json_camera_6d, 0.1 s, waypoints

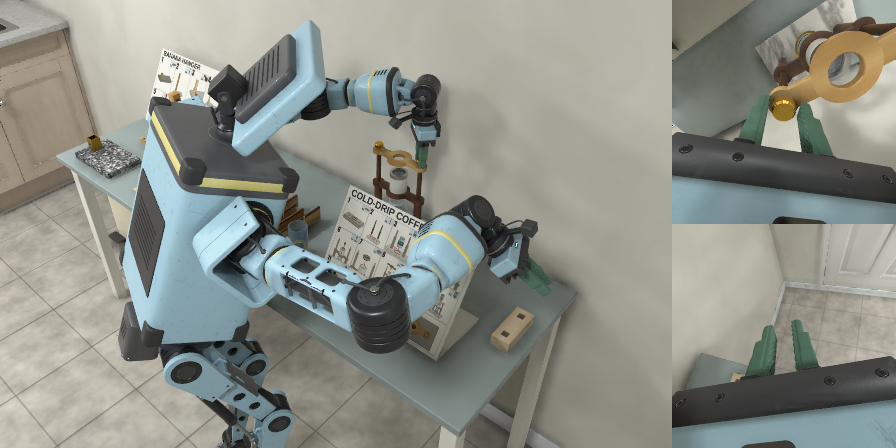R 415 121 1224, 75 64 18, -32 59 -74, 19. L 237 -179 1715, 2 79 61, -9 -61 79, 33. Base. Camera 1207, -3 -79 -61
{"right": {"position": [0.415, 0.121, 1.224], "rotation": [0.582, -0.494, -0.646, -0.325, 0.587, -0.742], "gripper": 0.019}, "left": {"position": [0.237, -0.179, 1.715], "rotation": [-0.996, 0.071, -0.060, -0.091, -0.610, 0.787], "gripper": 0.033}, "base": [0.000, 0.000, 0.000]}

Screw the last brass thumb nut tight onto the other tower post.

{"right": {"position": [0.415, 0.121, 1.225], "rotation": [0.585, -0.493, -0.644, -0.320, 0.589, -0.742], "gripper": 0.019}, "left": {"position": [0.237, -0.179, 1.715], "rotation": [-0.756, 0.414, -0.506, -0.654, -0.459, 0.601], "gripper": 0.033}, "base": [0.000, 0.000, -0.001]}
